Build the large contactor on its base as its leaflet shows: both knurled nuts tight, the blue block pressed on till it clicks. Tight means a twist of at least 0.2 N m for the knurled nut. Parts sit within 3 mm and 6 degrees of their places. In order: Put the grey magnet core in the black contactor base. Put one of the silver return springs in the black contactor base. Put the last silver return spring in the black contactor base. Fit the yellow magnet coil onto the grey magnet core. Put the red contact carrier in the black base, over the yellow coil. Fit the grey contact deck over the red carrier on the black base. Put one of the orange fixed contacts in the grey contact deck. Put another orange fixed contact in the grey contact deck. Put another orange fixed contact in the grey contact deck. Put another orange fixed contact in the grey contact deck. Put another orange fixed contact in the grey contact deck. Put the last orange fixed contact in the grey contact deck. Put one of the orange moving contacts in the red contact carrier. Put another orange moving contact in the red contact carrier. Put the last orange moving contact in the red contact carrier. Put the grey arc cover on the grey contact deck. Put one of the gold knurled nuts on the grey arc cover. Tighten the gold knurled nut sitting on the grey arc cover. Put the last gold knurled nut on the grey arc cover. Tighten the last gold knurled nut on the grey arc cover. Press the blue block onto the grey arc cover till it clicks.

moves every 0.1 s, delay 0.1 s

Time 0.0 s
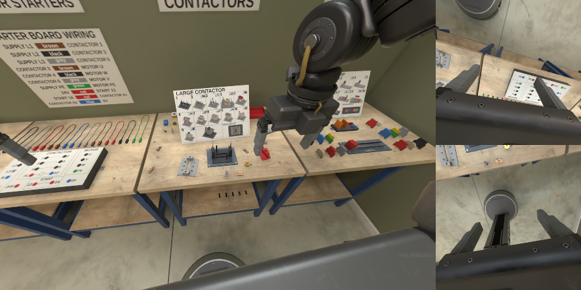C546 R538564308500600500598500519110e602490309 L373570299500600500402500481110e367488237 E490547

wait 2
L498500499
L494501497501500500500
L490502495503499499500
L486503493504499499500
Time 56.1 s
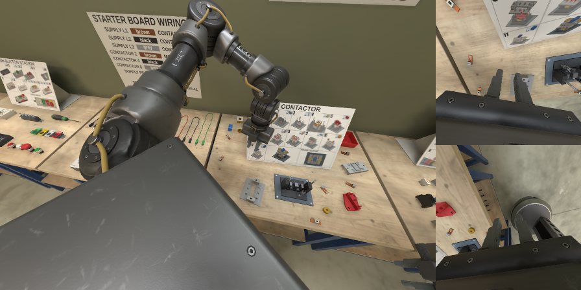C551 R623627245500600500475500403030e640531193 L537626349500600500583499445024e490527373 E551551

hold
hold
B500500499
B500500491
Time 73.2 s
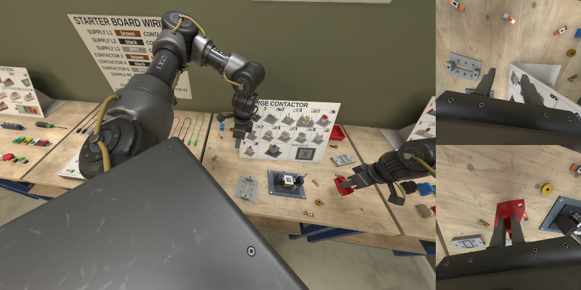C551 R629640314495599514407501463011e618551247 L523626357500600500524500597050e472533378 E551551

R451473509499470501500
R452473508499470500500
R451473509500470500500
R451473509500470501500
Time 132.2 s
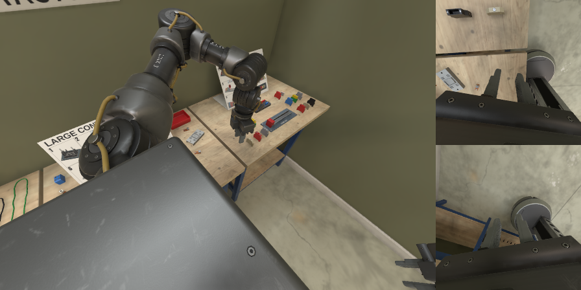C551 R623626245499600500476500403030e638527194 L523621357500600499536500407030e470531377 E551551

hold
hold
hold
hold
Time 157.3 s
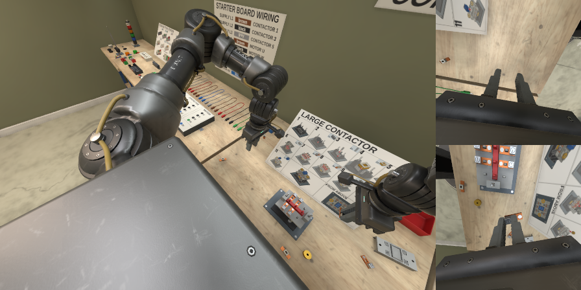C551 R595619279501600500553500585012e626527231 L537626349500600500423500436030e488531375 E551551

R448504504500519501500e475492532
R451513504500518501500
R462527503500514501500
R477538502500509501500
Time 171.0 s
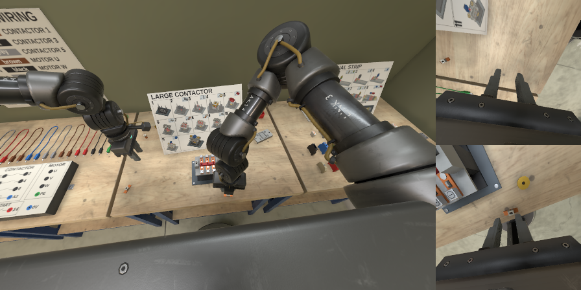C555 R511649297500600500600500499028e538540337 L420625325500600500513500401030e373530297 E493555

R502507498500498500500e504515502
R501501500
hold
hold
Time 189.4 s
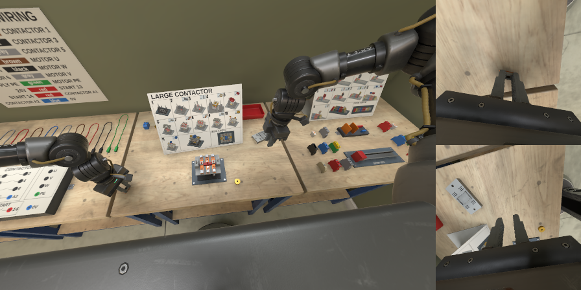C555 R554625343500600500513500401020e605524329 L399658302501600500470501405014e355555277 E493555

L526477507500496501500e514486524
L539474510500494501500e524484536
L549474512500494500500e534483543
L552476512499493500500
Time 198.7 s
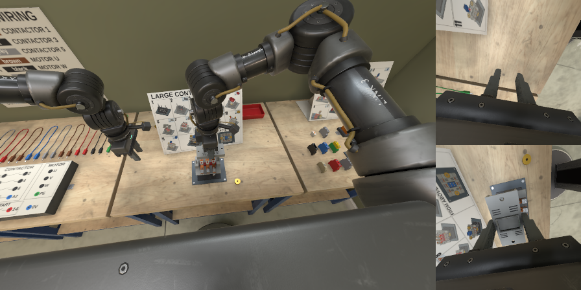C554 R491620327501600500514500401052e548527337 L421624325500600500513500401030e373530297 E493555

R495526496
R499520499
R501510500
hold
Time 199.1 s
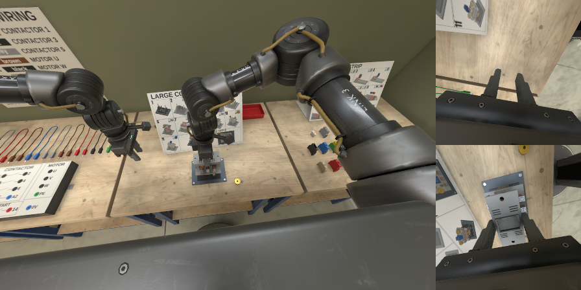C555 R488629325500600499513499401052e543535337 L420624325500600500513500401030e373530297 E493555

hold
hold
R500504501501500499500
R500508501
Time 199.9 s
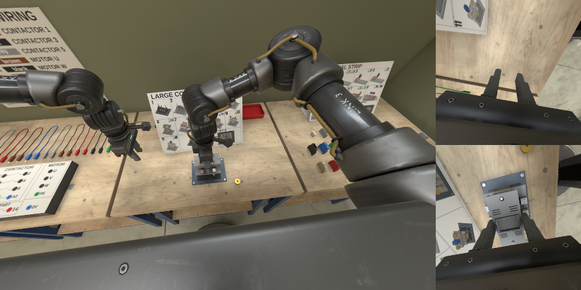C555 R489634325501600500513500401052e542538337 L421624325500600500513500401030e373530297 E493555

R501507499
hold
hold
R500503500
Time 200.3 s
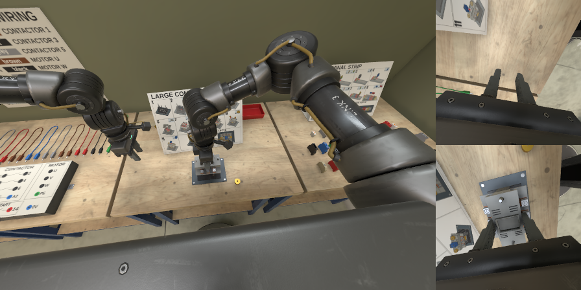C554 R489637325501600501513501401052e541540338 L421625325500600500513500401030e373530297 E493555

hold
hold
R500502500
hold
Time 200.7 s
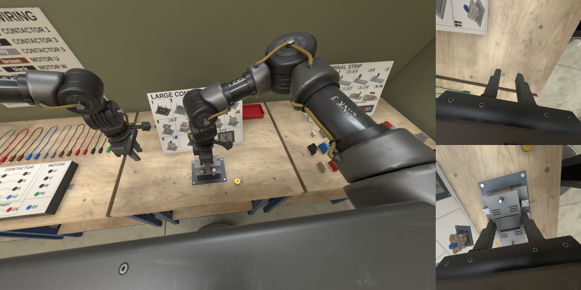C554 R489637325501600500513500401052e541541338 L420624325500600500513500401030e373530297 E493555

hold
R500503500500500500510
R500503500500500500508
hold
hold
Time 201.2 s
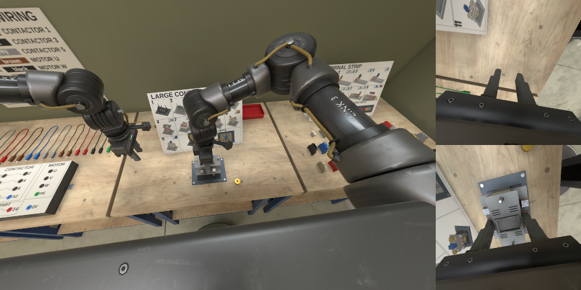C554 R489638325501600500513500401060e541541338 L420624325500600500513500401030e373530297 E493555

R501493500
R502482499501499501500
R506472497501495501500
R513467494500490500500
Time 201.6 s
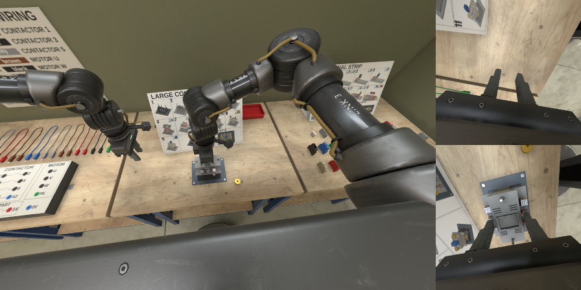C555 R490632325500600501516501401060e543537338 L421624325500600500513500401030e373530297 E493555

R524473490499483499500e521471500
R534486486499476500500e527481501
R540500483500471500500
R542511482500469500500
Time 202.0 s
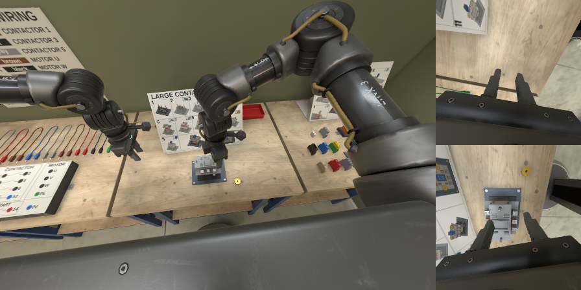C555 R502625320500600501545501411060e553529338 L421625325500600500513500401030e373530297 E493555

R542521482499470499500
R538529483499473499500
R532536486499477500500
R524542490500482500500
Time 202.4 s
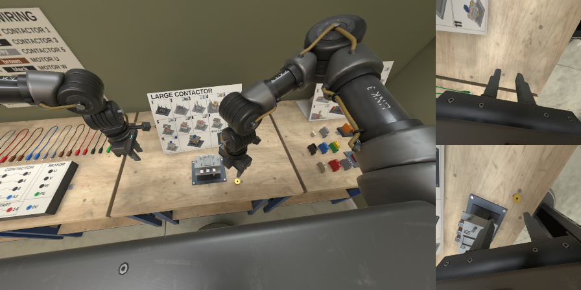C555 R516634314500600500574500433060e561534340 L420625325500600500513500401030e373530297 E493555

R515540494500489500500
R507533497500495500500
R502521499
hold
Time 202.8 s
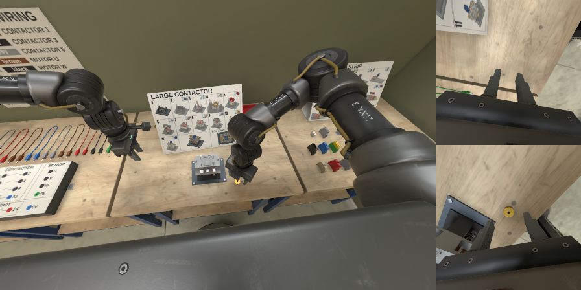C555 R522650311500600500583500444060e566551341 L420625325500600500513500401030e373530297 E493555

R500501500
hold
hold
R500500500500500500480
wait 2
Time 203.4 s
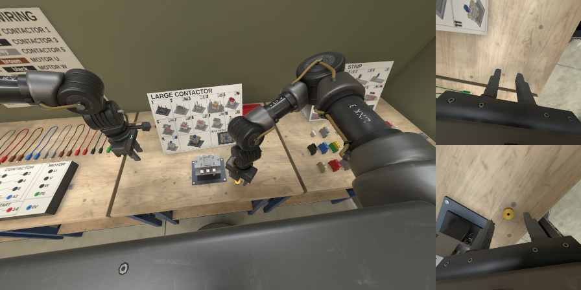C555 R522650311500600500583500443060e566551341 L420625325500600500513500401030e373530297 E493555

hold
hold
hold
R500502500
R501510500
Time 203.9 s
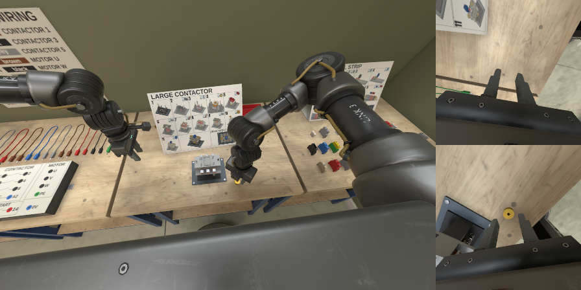C555 R522650311500600500583500444040e566551341 L420625325500600500513500401030e373530297 E493555

R502518500500499500500
R502519501
R501516501e498512498
R501509500
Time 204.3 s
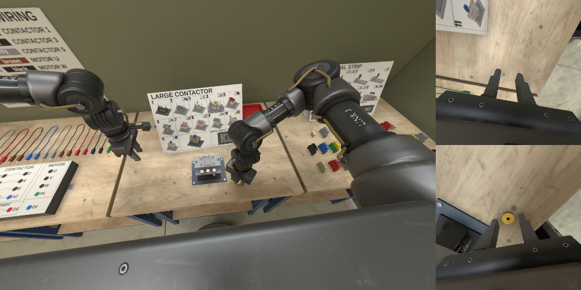C555 R522656312500600500583500444040e567557341 L421625325500600500513500401030e373530297 E493555

hold
hold
hold
hold
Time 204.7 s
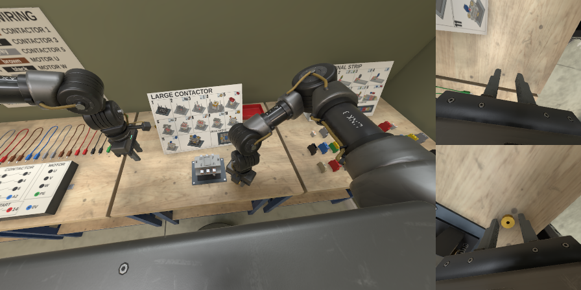C555 R523658312500600500583500444040e567558340 L420625325500600500513500401030e373530297 E493555

R500500500500500500481
hold
hold
hold
hold
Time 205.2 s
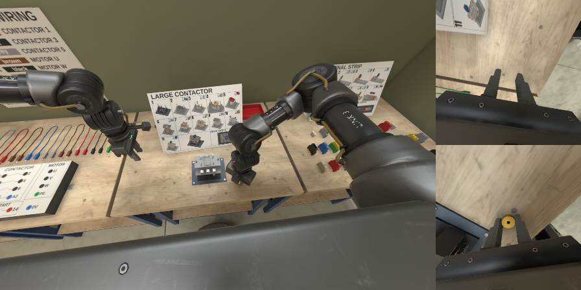C555 R523658312500600500583500444025e567558340 L420625325500600500513500401030e373530297 E493555

hold
R499493500
R498482501
R495468503500498500500
R492458506500496500500
R486454510500494499500
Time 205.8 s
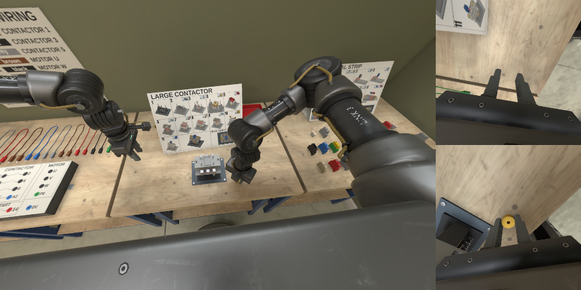C555 R521649312500600500584500446025e566548341 L420625325500600500513500401030e373530297 E493555

R480454514500492499500
R473459518500489500500e486460496
R468463521500487500500
R468471521500487500500
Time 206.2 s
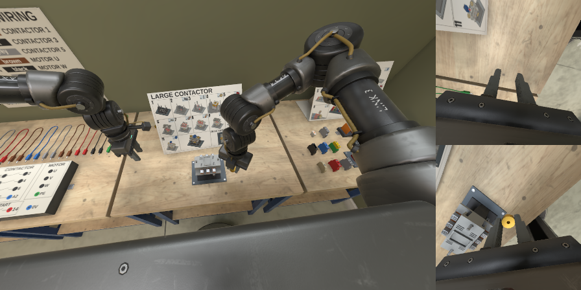C555 R514633317500600500589500455025e562535340 L420625325500600500513500401030e373530297 E493555

R470480520500487500500
R477492516500490500500
R486504510500494500500
R493510505500497501500
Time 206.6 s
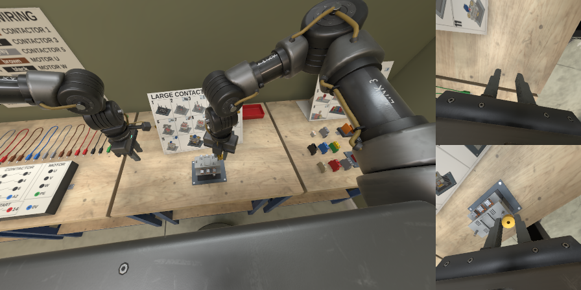C555 R502624325501600500596499471025e554528338 L421625325500600500513500401030e373530297 E493555

R498507502
hold
hold
hold
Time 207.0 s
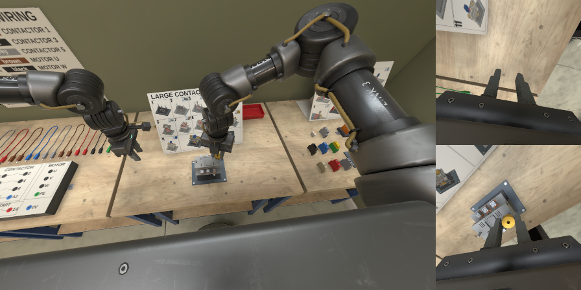C555 R500627327500600500597500474025e553530338 L420625325500600500513500401030e373530297 E493555

R501502500
R502504500
R502507500
R501509500
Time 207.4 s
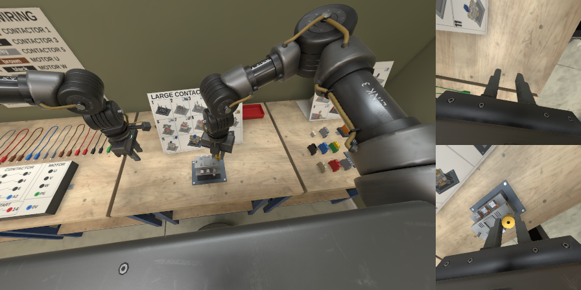C555 R500628327500600500597500474025e553531339 L421625325500600500513500401030e373530297 E493555

R501510500
R500509500501500499500
R500506500
hold
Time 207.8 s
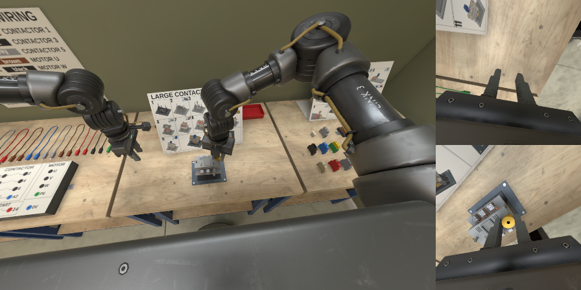C555 R500632327501600501597500474025e552534339 L420625325500600500513500401030e373530297 E493555

hold
hold
R501502500500523500490
R501502499500546500500
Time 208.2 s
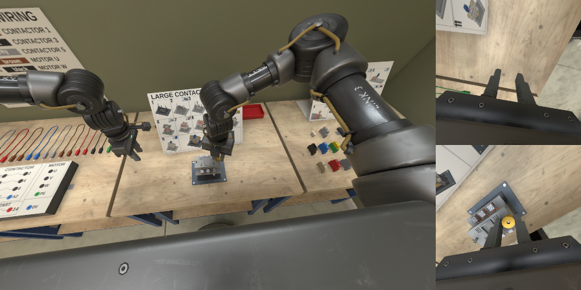C555 R500632327501600501596500472025e552534339 L420625325500600500513500401030e373530297 E493555

R501501499500558500500
R501501499500558500500e504508502
R501501499500558500500e502504501
R501501499500558500500e498497499
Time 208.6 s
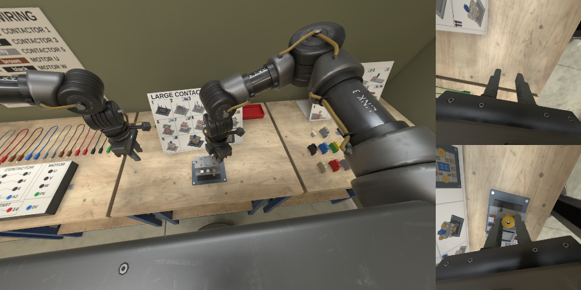C555 R500632327501600500547500412025e553537339 L421625325500600500513500401030e373530297 E493555

R500501500500558500500
R500501500500558500500e502504501
R500501500500559500500e502504501
R500501500500558500500e501495500
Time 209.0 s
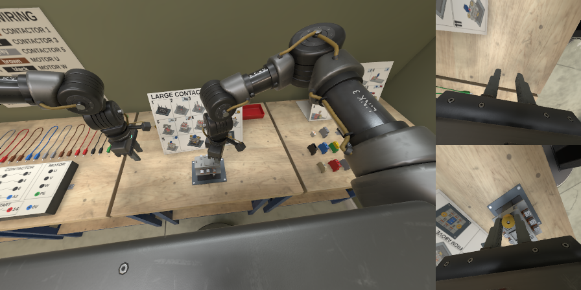C555 R500632327501600499467500405025e553538340 L420625325500600500513500401030e373530297 E493555

R501501500501559500500
R501501500501558500500
R501501500500558500500e503505501
R500501500500557500500e497495499
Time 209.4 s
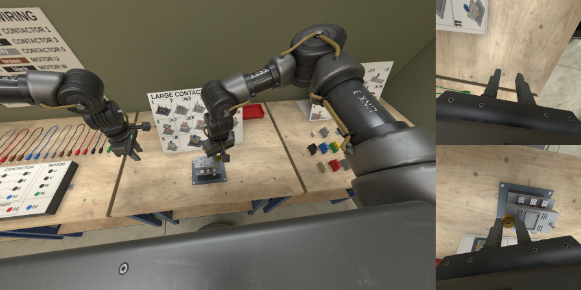C555 R500632327500600499405500469025e554538340 L421625325500600500513500401030e373530297 E493555

R500501500500558500500
R500501500500558500500
R501501500500559500500e500504500
R501501500500559500500e498495499
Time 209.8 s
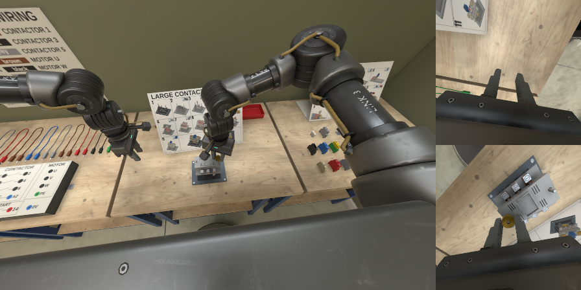C555 R500632327499600500413500550025e554538340 L421625325500600500513500401030e373530297 E493555

R501501500500557500500
R501501500500558500500e500504500
R501501500500558500500e499500500
R501501500500558500500e497495499
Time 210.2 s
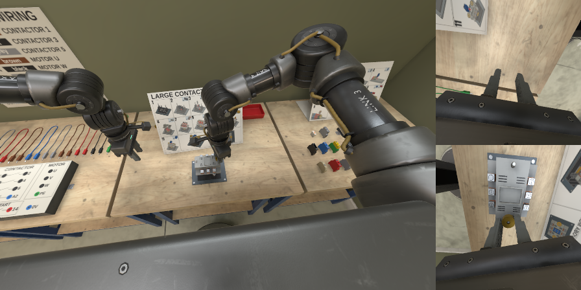C555 R500632327499600500467500594025e554538340 L421624325500600500513500401030e373530297 E493555

R501501500500558500500
R501501500500558500500
R501501500500558500500e501508501
R501501500500554500500
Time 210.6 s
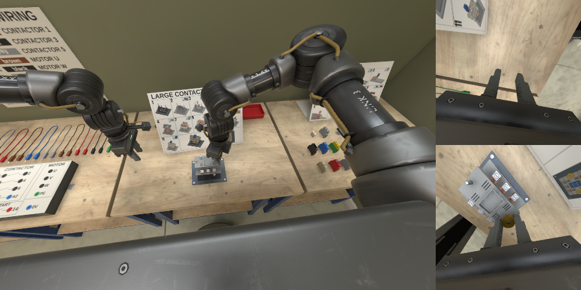C555 R500632327500600501556500583025e554539340 L421625325500600500513500401030e373530297 E493555

R501501500500534500500
R501501500500514500500
hold
hold
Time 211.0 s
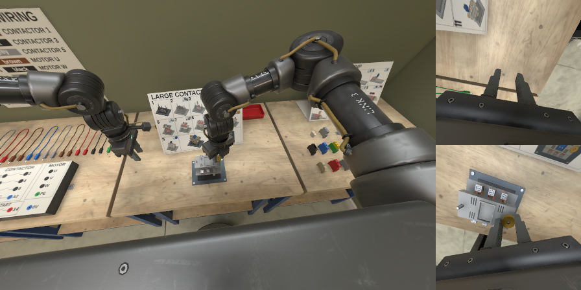C555 R500632327500600501579500562025e555540340 L421625325500600500513500401030e373530297 E493555

R501501500500499500510
hold
hold
hold
R500500499500498500500
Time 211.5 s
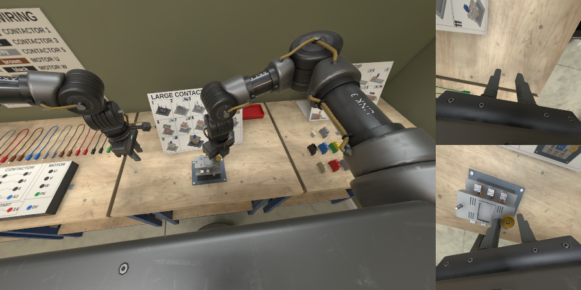C555 R501633327500600501578499562035e554541340 L421625325500600500513500401030e373530297 E493555

R499500499499486500500
R500500500499473500500
R500500500500466500500
R501501500500464500500e498492499
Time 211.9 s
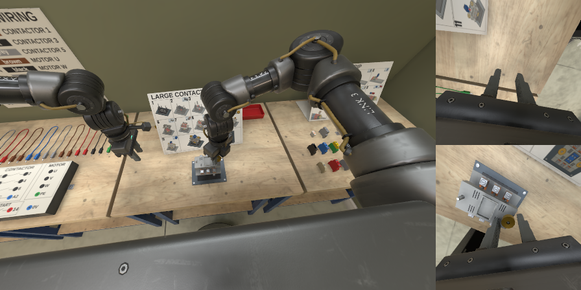C555 R501633327500600500556500583035e554540340 L421625325500600500513500401030e373530297 E493555

R500501500500457500500
R500500500500449500500
R500500499500444500500
R500500500500443500500e495491498
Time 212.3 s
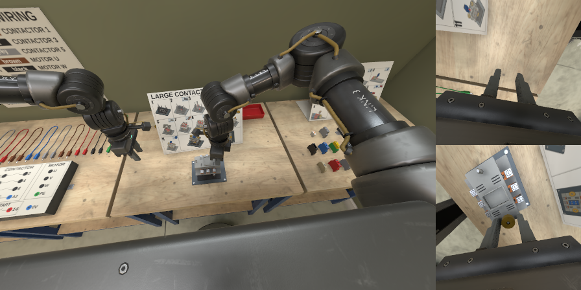C555 R501633327500600500501500600035e554537340 L421625325500600500513500401030e373530297 E493555

R500500500500443500500
R500499500500443500500
R500499500500443500500e496490498
R500500500500443500500
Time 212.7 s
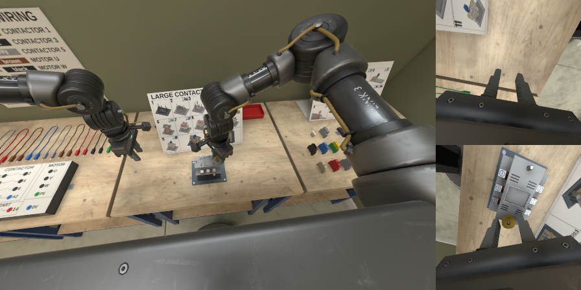C555 R500633327500600500421500562035e552533339 L420625325500600500513500401030e373530297 E493555

R501500500500443500500
R501500500500444500500e495489497
R500500500500444500500
R500500499500443500500
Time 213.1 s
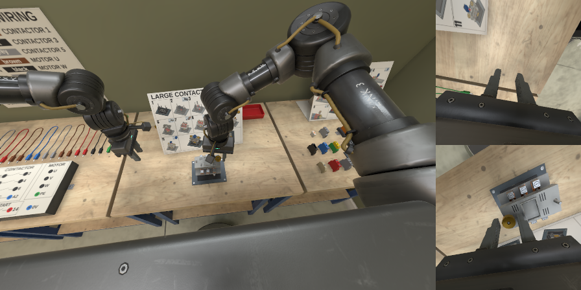C555 R501633327500600500400500496035e550530338 L420625325500600500513500401030e373530297 E493555

R500499499500443500500
R500500500500444500500
R500500500500444500500e495490497
R500500500499444500500
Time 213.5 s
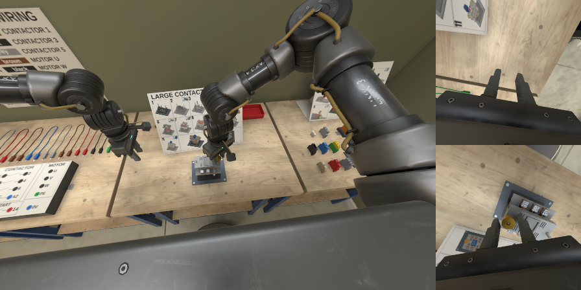C555 R501633327500600500434501425035e548527337 L421625325500600500513500401030e373530297 E493555

R500499500500443500500
R500500500500444500500e494490496
R500500500500443500500
R500500500500444500500
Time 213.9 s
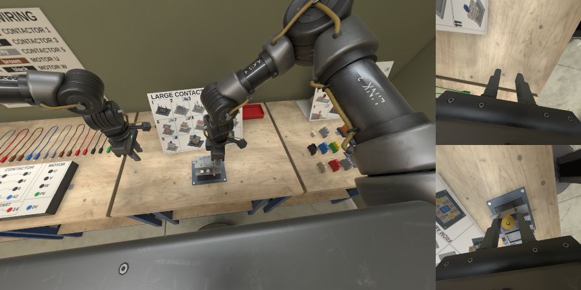C555 R500633327500600500509500400035e546522335 L420625325500600500513500401030e373530297 E493555

R501499500500444500500
R500500500499443500500e500498500
R501500500499444500500
R500500500500444500500
